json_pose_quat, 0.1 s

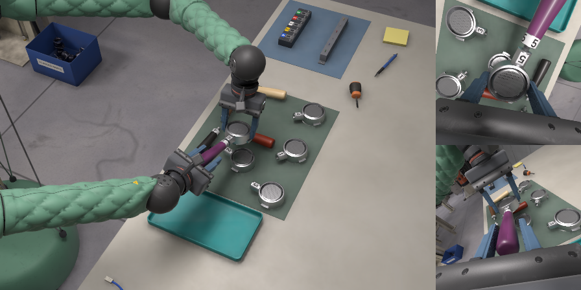R 889 205 163, -1 94 -35, 97 -8 -24, 39. L 887 347 124, 0 -21 -98, -98 -19 4, 69. Camera 1434 -529 1291, -37 53 -77, 84 54 -3
{"right": {"position": [0.889, 0.205, 0.163], "rotation": [0.453, -0.647, -0.506, -0.347], "gripper": 0.039}, "left": {"position": [0.887, 0.347, 0.124], "rotation": [0.084, 0.768, -0.631, 0.068], "gripper": 0.069}}

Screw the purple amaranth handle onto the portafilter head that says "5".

{"right": {"position": [0.888, 0.205, 0.163], "rotation": [0.350, -0.499, -0.652, -0.451]}, "left": {"position": [0.887, 0.347, 0.125], "rotation": [0.086, 0.768, -0.631, 0.069], "gripper": 0.059}}
